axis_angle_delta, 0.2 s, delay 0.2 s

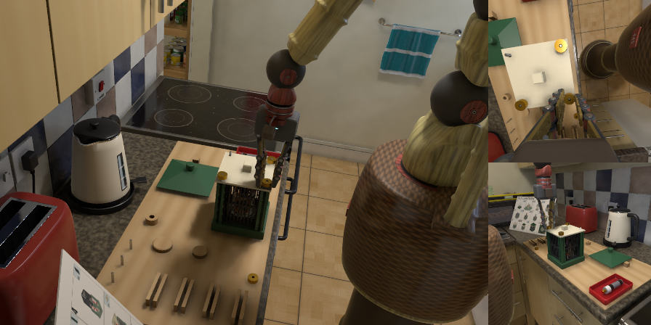R 389 185 1111, 0 0 -100, -99 -17 0, 22. Camera 115 1074 1738, 30 -79 -54, -90 -42 11

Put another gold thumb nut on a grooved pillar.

position: 0.1 0.0 -0.1; rotation: 0.01 0.00 -1.00 51.6; gripper: 1.2
